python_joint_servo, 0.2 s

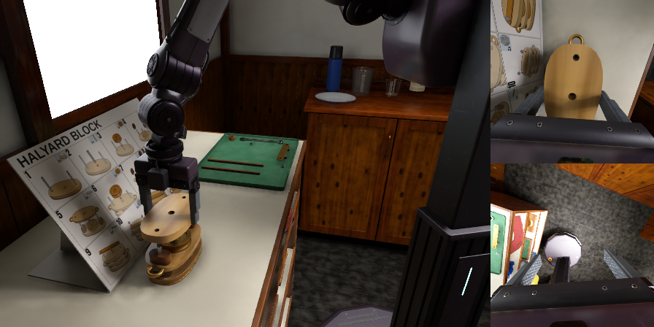R joints 137 34 -123 108 -75 34 157, 457 -165 1242, 0 0 -100, 0 -100 0, 110. L joints 36 125 -126 92 -6 25 42, -68 652 977, 1 0 -100, -43 -90 -1, 91. Torso joints 880. Base. Camera -689 613 1371, 89 -16 -42, -18 -98 0
right.servo_j([2.388, 0.600, -2.146, 1.878, -1.317, 0.602, 2.732])
right.gripper.move(0.110)
left.servo_j([0.636, 2.185, -2.197, 1.612, -0.098, 0.440, 0.739])
left.gripper.move(0.091)
torso.move(0.880)
base.move(0.000, 0.000, 0.000)

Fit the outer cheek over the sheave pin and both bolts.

left.servo_j([0.652, 2.170, -2.217, 1.598, -0.090, 0.436, 0.741])
left.gripper.move(0.081)
